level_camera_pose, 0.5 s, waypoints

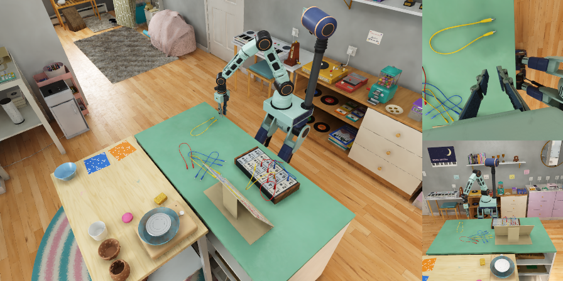R 13 1203 1557, 1 100 -1, 73 0 69, 26. Base. Camera 1342, -4 68 73, 100 6 0
R503801639501600499573500569026 B500500500

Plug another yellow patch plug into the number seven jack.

R503801639500600499595500469026
